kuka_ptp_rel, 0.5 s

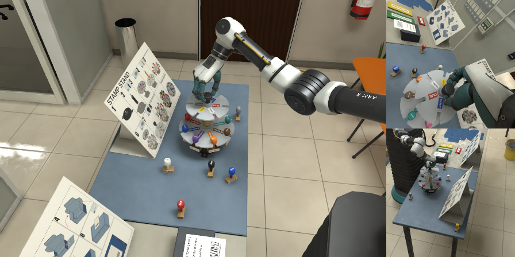R joints 54 34 54 57 -100 -69, 562 -435 253, 0 0 -100, 52 85 0, 32, tips 15 23 124, 24 71 125, 6 70 126, -10 41 65, -21 39 60. Torso joints 445. Base. Camera 303 319 888, 27 -65 -71, -93 -37 -1

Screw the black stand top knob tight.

PTP_REL {A1 -18.69, A2 0.66, A3 29.11, A4 -17.54, A5 14.83, A6 54.13}
GRIP(11.0)
SET_thumb({thumb_x 2.6, thumb_y 26.5, thumb_z -9.0})
SET_index({index_x -1.7, index_y -11.3, index_z -3.1})
SET_middle({middle_x -0.8, middle_y -13.0, middle_z -5.1})
SET_ring({ring_x 0.0, ring_y 0.0, ring_z -3.2})
SET_little({little_x 0.5, little_y 0.2, little_z -2.0})
